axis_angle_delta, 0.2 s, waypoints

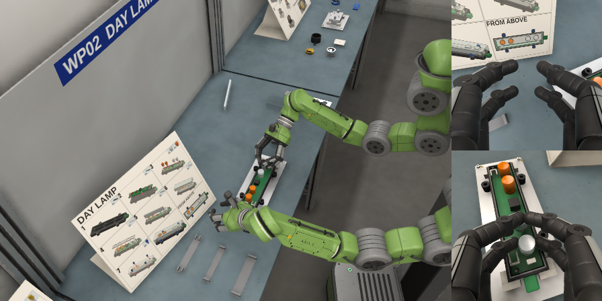R 559 -195 64, 46 65 -61, 82 -57 1, 0, tips 18 -8 143, 18 5 142, -18 16 146, -18 -17 146. L 686 61 117, 54 -54 -64, -71 -71 1, 21, tips 18 19 147, 18 -18 147, -18 -18 146, -18 18 147. Base. Camera 568 762 1172, 9 -67 -74, -100 -8 -5

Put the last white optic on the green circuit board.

right position: 0.0 0.1 -0.2; thumb: 0.0 0.3 -0.1; index: 0.0 -0.5 -0.2; middle: 0.0 -1.6 -0.6; ring: 0.0 1.5 -0.6
left gripper: 2.1; thumb: 0.0 0.0 0.0; index: 0.0 0.0 0.0; middle: 0.0 -0.1 0.0; ring: 0.0 0.1 0.0
base: 0.0 0.0 0.0
